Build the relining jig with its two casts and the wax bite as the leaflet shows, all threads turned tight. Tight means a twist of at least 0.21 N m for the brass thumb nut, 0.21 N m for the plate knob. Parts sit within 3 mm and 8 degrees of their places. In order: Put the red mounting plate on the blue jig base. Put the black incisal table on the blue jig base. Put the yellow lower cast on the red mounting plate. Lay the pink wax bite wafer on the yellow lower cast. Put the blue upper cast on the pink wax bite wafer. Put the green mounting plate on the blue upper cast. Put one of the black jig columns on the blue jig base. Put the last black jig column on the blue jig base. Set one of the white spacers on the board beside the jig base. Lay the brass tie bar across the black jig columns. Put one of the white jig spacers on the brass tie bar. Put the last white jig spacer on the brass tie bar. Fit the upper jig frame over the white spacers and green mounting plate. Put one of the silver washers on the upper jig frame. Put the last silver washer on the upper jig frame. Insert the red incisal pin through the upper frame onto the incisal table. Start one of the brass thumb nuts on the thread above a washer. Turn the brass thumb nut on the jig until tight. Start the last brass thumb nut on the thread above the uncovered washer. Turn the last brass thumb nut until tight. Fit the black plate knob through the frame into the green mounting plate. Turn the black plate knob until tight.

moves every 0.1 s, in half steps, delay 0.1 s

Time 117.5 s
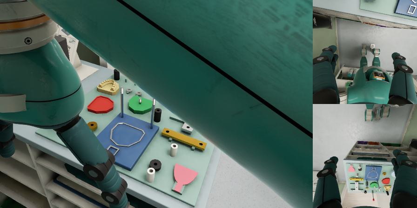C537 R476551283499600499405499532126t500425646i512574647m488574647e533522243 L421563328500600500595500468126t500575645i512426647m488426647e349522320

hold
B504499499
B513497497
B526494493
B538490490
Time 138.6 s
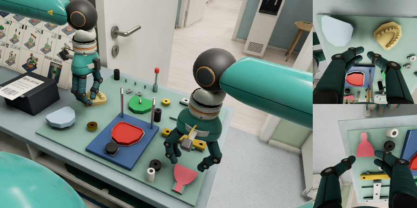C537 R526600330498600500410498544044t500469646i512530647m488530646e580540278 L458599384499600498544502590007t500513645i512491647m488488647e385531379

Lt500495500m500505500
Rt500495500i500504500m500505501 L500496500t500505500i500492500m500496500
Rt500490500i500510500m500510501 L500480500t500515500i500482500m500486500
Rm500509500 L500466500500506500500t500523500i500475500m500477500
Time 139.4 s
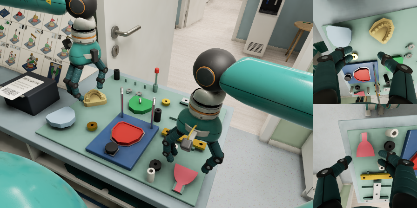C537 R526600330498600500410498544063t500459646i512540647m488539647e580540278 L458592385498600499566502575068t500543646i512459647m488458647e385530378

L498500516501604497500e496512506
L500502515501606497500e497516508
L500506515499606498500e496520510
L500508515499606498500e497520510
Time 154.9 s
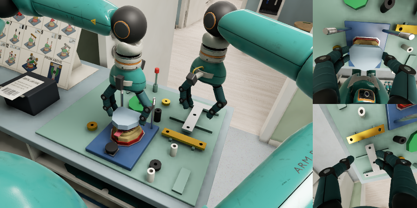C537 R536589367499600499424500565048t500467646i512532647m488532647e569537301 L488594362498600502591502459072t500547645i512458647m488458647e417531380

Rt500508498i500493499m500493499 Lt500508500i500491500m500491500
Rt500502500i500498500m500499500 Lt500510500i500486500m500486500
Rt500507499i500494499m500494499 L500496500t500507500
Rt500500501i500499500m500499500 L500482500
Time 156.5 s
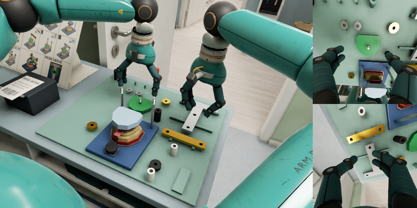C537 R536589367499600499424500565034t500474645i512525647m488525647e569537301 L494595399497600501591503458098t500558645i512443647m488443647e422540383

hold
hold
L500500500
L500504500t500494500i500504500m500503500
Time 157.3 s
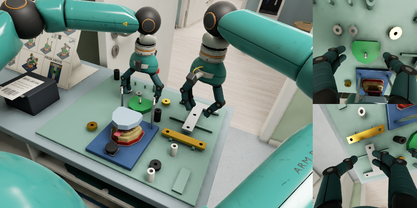C537 R536589367499600499424500565034t500474645i512525647m488525647e569537301 L496604400497600502591503458088t500552645i512448647m488447647e425545384

L500532500t500499500i500505500m500505500
L500520500t500498500i500505500m500505500e500500500
L500510500t500497500i500505500m500505500e502498499
L502502499t500496500i500505500m500505500
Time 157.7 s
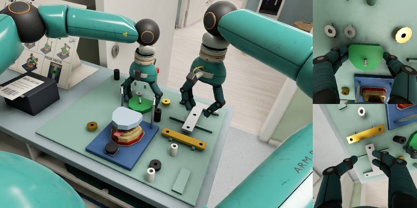C537 R536589367499600499424500565034t500474645i512525647m488525647e569537301 L496610400497600502591503458081t500551645i512454647m488452647e424547385

Lt500496500i500501500m500505500
Lt500499500m500501500
Lt500493501i500506500m500505500
Lt500486500i500511500m500510500
Lt500482499i500514499m500513499
L500496500m500513499
L500480500t500481498i500515498m500515498
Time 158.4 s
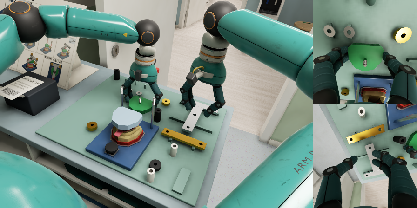C537 R536589367499600499424500565034t500474645i512525647m488525647e569537301 L496611400498600502591503458077t500549646i512456647m488455647e425547385

L499456498m500515499
L498424496
L498398490
L496390474
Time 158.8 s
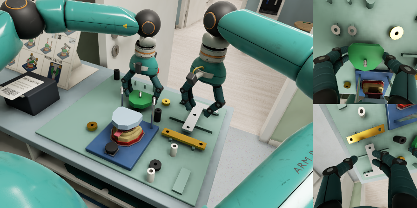C537 R536589367499600499424500565034t500474645i512525647m488525647e569537301 L496602400498600502591503458076t500549645i512456646m488456647e424544384

L492396458
L485412437e484446476
L481430417
R500500500 L479460401
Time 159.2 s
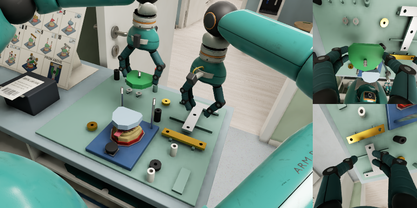C537 R536589367499600499424500565034t500474645i512525647m488525647e569537301 L494580391498600502591503458076t500549645i512456646m488455647e423533379

L479490394
L479526401
L481550417e487494499
L487558447e494502502
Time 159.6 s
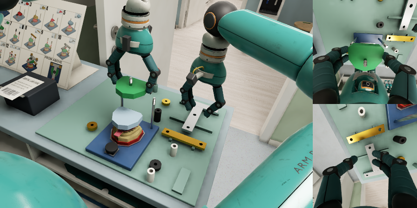C537 R536589367499600499424500565034t500474645i512525647m488525647e569537301 L490577370498600502591503458076t500549645i512456646m488455647e418527377

L494548474e500510506
L499528492e503512507
hold
L500500500500500500500
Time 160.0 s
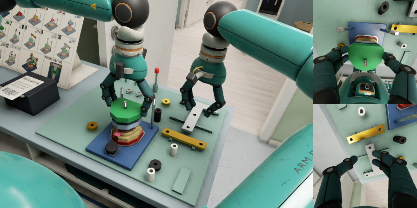C537 R536589367499600499424500565034t500474645i512525647m488525647e569537301 L488587362498600502591503458076t500549645i512456646m488455647e417528378

hold
L501500502
L502508504497500499500
L501516502496500500500
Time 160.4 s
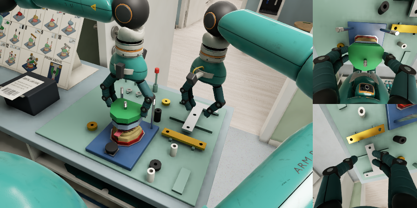C537 R536589367499600499424500565034t500474645i512525647m488525647e569537301 L488587362498600502591503458076t500549645i512456646m488455647e417528378

L501518502
L501518502
L500512500
hold
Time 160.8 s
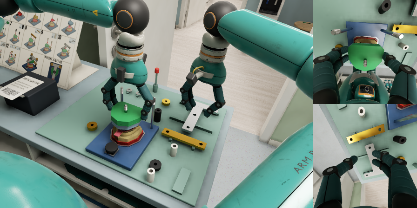C537 R536589367499600499424500565034t500474645i512525647m488525647e569537301 L488590362498600500591502458076t500549645i512456646m488455647e417530379

hold
L500502500t500491500i500508500m500507500
Lt500499500i500500501m500500501
Lt500501500i500498500m500499500
Lt500502500i500498500m500498500
Lt500503500i500497500m500497500
L500502500t500507500i500492500m500492500
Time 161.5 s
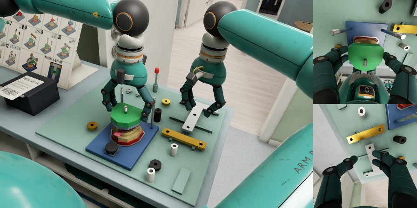C537 R536589367499600499424500565034t500474645i512525647m488525647e569537301 L488591362498600500591502458081t500551645i512453647m488453647e417531379

Lt500508500i500490500m500490500
L500498500t500505500
L500484500
L500468500
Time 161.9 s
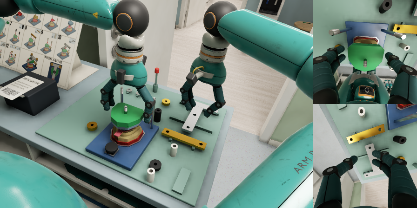C537 R536589367499600499424500565034t500474645i512525647m488525647e569537301 L488591362498600500591502458097t500558645i512444647m488444647e417531379

L499458503
L496458512
L491472541
R498500501 L485490569
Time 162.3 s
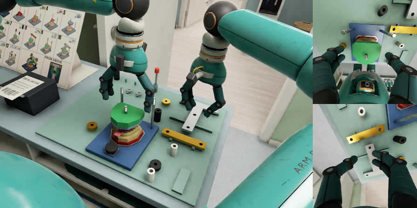C537 R536589367499600499424500565034t500474645i512525647m488525647e569537301 L488582364498600500591502458098t500558645i512443647m488443647e416528378

R486502508 L480504590e475514512
R468504517501500502500 L478510600
R443508530 L477514602503500501500
R423516540503500501500e460498551 L476518600
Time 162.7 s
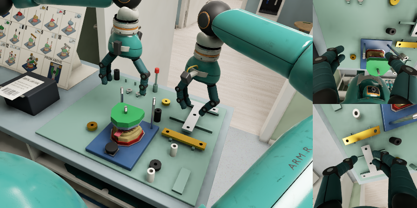C537 R531590370498600499424499565034t500474645i512525647m488525647e568537304 L483583384498600500591502458098t500558645i512443647m488443647e411531381

R414524544503500503500e453500556 L476520600
R418526542e453506554 L477520602502500499500
R437522532e461508542 L478520600
R459514521e474504526 L478520600
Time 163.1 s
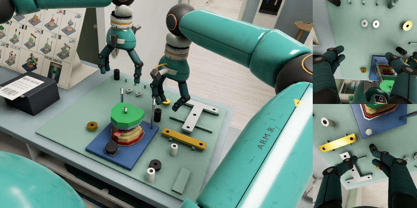C537 R514595379497600500424498565034t500474645i512525647m488525647e558538315 L478587406497600500591502458098t500558645i512443647m488443647e409537384

R480506508503500501500 L478522600503500501500
L480522599
L481524596
L481522592504500498500
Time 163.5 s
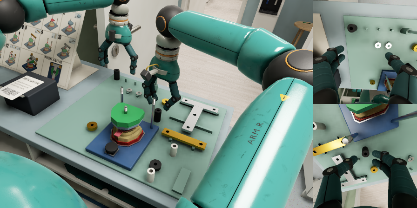C537 R510596380497600501424497565034t500474645i512525647m488525647e555538319 L473592427497600501591503458098t500558645i512443647m488443647e412543386

L484516571
L487510548
L495504524
hold
